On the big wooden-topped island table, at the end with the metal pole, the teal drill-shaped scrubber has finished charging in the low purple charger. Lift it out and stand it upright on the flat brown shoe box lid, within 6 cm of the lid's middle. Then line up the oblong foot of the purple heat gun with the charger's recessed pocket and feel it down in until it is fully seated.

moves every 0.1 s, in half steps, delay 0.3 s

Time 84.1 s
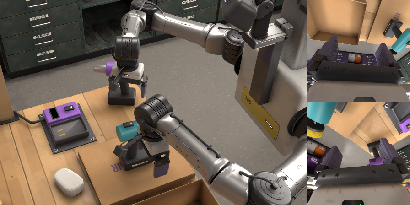C544 R480770538500600500402500518094e491745616 L501752449500600500458500591094e564723399

R491504542501460502500e523500536
R491506542501460502500e523498536
R491506542500462500500e525500536
R490506540500462500500
R489506543500460500500
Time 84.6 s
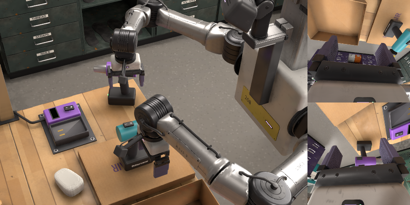C544 R477771551500600500402500479094e497746627 L501752449500600500458500591094e564723399

R489506543500460500500
R489508543500460500500
R491508542500460500500
R491508542500462500500
R489508543500462500500
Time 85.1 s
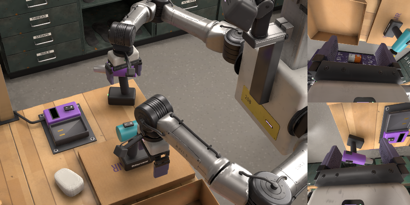C544 R475773561500600500415500447094e504747635 L501752449500600500458500591094e564723399

R489510543500460500500
R490510545500460500500
R490510545500460500500
R488510547501462502500
R488510547501462502500
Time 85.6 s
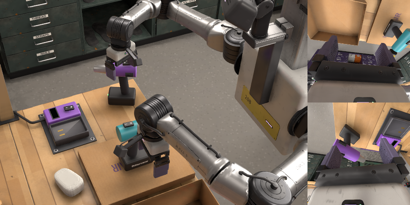C544 R472775572500600500439500421094e511747642 L501752449500600500458500591094e564723399

R489510549500460500500
R487510550500460500500
R486510553500460500500
R488512552502462499500
R490510547500468500500
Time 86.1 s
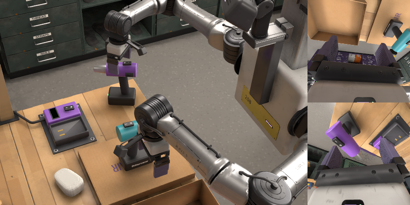C544 R469778585500600499470499405094e518747649 L501752449500600500458500591094e564723399

R491508538500476500500
R495504521501486502500
hold
R500500500
R500500500500500500500
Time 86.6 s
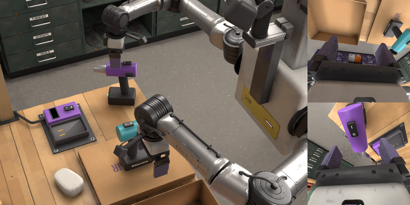C544 R467780595500600500495500400094e524747653 L502752449500600500458500591094e564723399

hold
R500502500
R504514500
R509530501499498498487
R513550501
R513560501
R511556500500498500500
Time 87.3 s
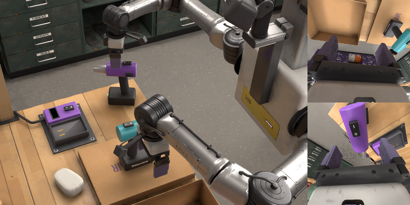C544 R467782595500600500495500400094e525747653 L501752449500600500458500591094e564723399

R506544500
R502530499
R500522500500500500460
R500514500500500500460
R500508500500500500460
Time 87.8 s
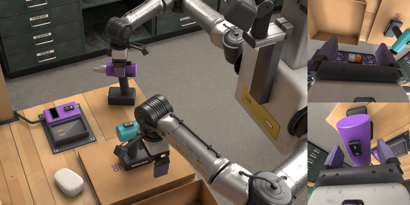C544 R470795596500600500497500400081e527748654 L501752449500600500458500591094e564723399

R500502500500500500460
R500500500500500500460
R500500500500500500490
R500500500500500500490
R500500500500500500490
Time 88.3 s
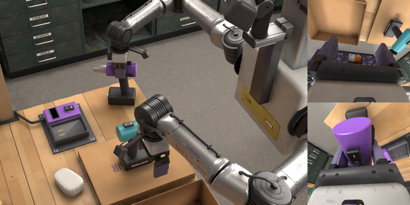C544 R470797596500600500497500400056e526748654 L501752449500600500458500591094e564723399

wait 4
R500484500500504500500
R500466500500510500500
R498448501500522500500
R496436501501534502500
R495438498501540502500
R493446494501540502500
R490454491500538500500
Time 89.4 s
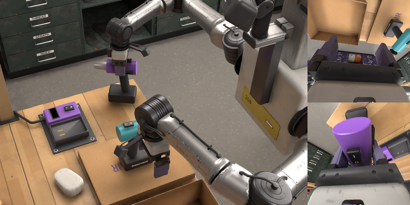C544 R470792596501600500489500401056e526747654 L502752449500600500458500591094e564723399

R484456487500538500500
R480464482498540501500
R475470475499540503500
R473480474501540502500
R472486472500538500500e466498474 Le501500502
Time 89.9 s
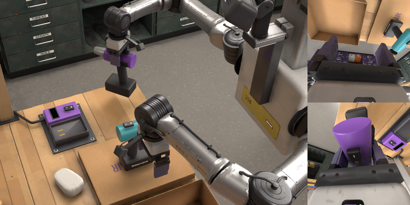C544 R468779593501600500453501412056e522747651 L502752449500600500458500591094e564723399

R472490472500538500500
R473492474501540502500
R472494472501540502500
R472496472500538500500
R473496474500538500500
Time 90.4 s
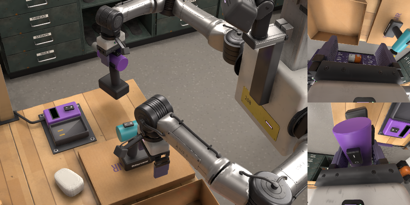C544 R462776587501600500427500431056e515747647 L502752449500600500458500591094e564723399

R473496474500540500500
R473496474500540500500
R473496474500538500500
R473496474500538500500
R472494472500540500500
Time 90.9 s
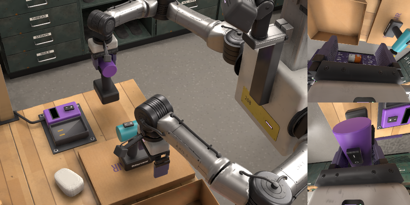C544 R455776580500600500408500461056e508748640 L502752449500600500458500591094e564723399

R473494474500540500500
R474494472501538502500
R475496473500538500500
R473496474500540500500e478494470
R473496474500540500500e480494471
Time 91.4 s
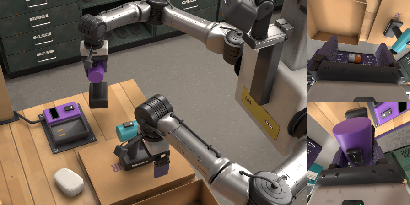C544 R448777573500600500400500499056e500749631 L502752449500600500458500591094e564723399

R472494472501538502500e479496469
R472494472500538500500e478498466
R471494470500540500500e477496464
R469494471500540500500
R469496471500538500500
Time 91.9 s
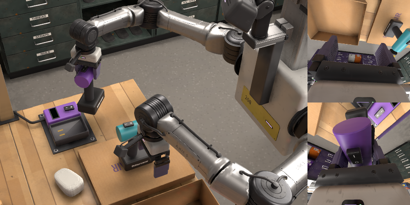C544 R442777567500600500405500530056e496749625 L502752449500600500458500591094e564723399

R471494470500538500500
R471494469500540500500
R469494469500540500500
R466496468500540500500
R466500468501538502500
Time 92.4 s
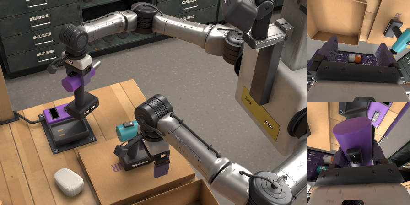C544 R435777559500600500421500561056e491748616 L502752449500600500458500591094e564723399

R468506467501538502500
R471518470500534500500
R475530475500526500500
R484534487500514500500
R493528494
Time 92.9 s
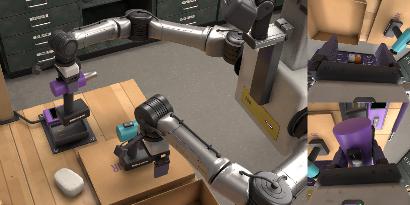C544 R426778551500600500447500585056e486749605 L502752449500600500458500591094e564723399

R497512499
R497500499500500500500
hold
hold
hold
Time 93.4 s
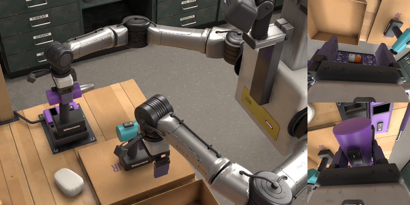C544 R423787547500600500458500591056e485752600 L502752449500600500458500591094e564723399

hold
hold
R498492501
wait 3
R498496501
R498500501500502500500
R497504499
R497506499
R497506499
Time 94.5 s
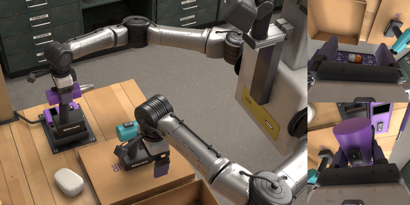C544 R423786547500600500458500591056e485752600 L502752449500600500458500591094e564723399

R498504501
R498508501e501498502
R501512502e499500503
R500496500500500500500
R503494503
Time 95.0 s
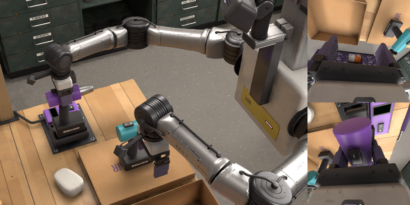C544 R423788547500600500459500591056e484753599 L501752449500600500458500591094e564723399

R501494502
hold
hold
hold
R500494500
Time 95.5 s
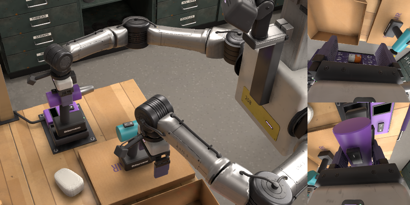C544 R423789548501600500459500591056e485752599 L502752449500600500458500591094e564723399

R500494500499498503500
R497492499
R495492498
R494494496
R497496497
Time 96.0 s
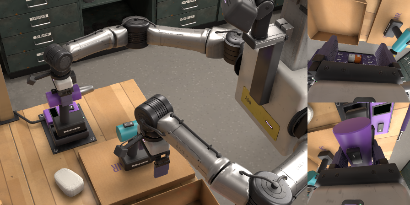C544 R423788547500600500458500591056e485752600 L502752449500600500458500591094e564723399

R497500499
R498504501
R498504501
R497504499
R497504499
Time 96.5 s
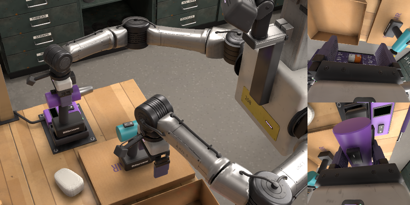C544 R422789547500600500458500591056e484753599 L502752449500600500458500591094e564723399

R498506501
R498506501
R498506501
R500510500
R500494500500500500500
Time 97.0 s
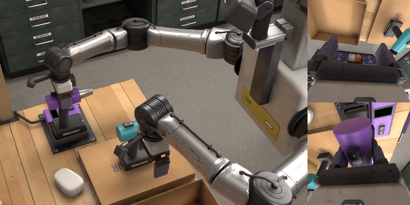C544 R422792547500600500458500591056e485754599 L502752449500600500458500591094e564723399

hold
hold
hold
hold
hold
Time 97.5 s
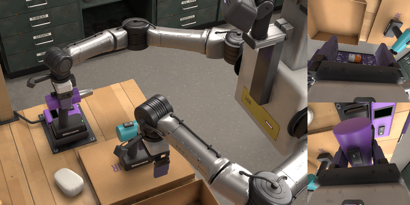C544 R422792547499600500458500591056e485754599 L502752449500600500458500591094e564723399

R500494500500500500512
R500500500
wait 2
R500502500500500500529
R500492500
R500474500
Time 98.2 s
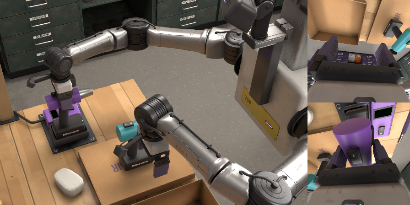C544 R422792547499600499458500591068e485754599 L501752449500600500458500591094e564723399

R500446500
R500424500501500497500
R504410500
R513404499
R526412501e503460507
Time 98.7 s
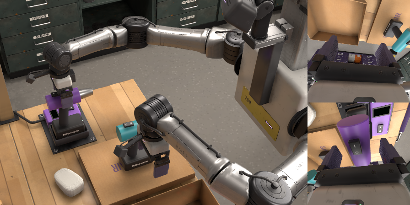C544 R422782547500600500458500591094e484750598 L502752449500600500458500591094e564723399

R540430499e509454524
R543452500e512456530
R536470499e509464522
R521484498e504478511
hold
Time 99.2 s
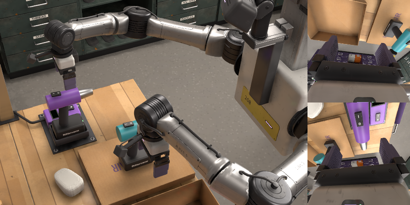C544 R429762546500600500458500591094e485739601 L501752449500600500458500591094e564723399

R503500501
hold
hold
hold
hold
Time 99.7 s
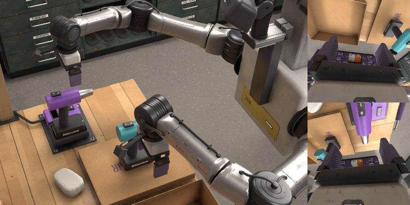C544 R432760546500600500458500591094e486737603 L501752449500600500458500591094e564723399

hold
hold
hold
hold
hold
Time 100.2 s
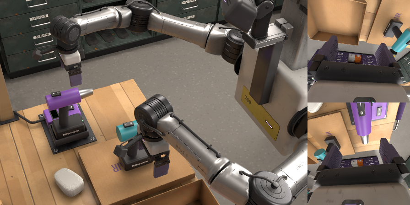C544 R432760546500600500458500591094e486737603 L501752449500600500458500591094e564723399

hold
hold
hold
hold
hold
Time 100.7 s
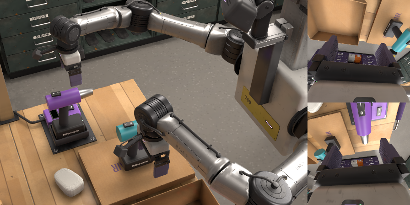C544 R432760546500600500458500591094e486737603 L501752449500600500458500591094e564723399

done
